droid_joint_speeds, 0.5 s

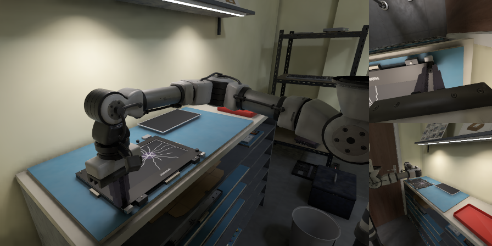R joints 19 95 -85 101 -84 94 -95, 672 269 42, 0 0 -100, 5 100 0, 11. Torso joints 580. Base. Camera 337 512 376, 50 -79 -36, -85 -53 -2

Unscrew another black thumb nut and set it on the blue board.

[-0.01, -0.03, 0.03, -0.01, -0.03, 0.05, -1.79, 0.94, 0.000, 0.000, 0.000, 0.000]
